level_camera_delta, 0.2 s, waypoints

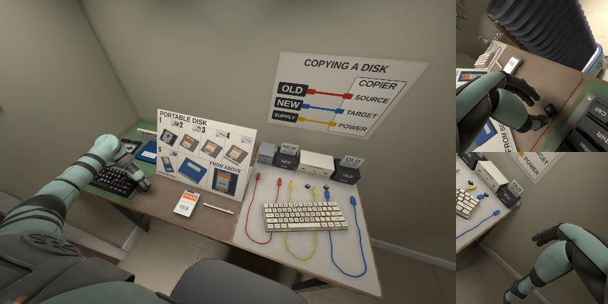R 540 386 23, 0 100 0, 32 0 95, 81, tips 13 -10 103, 18 89 104, 3 90 105. L -373 595 367, 0 100 0, -86 0 51, 24, tips 13 -21 105, 20 -58 105, 5 -58 105. Base. Head 19 43. Camera 628, -2 73 68, 100 2 0

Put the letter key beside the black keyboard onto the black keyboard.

R500500500500500500500 L498509497500500500498t500497500i500501500m500500500 B500500500
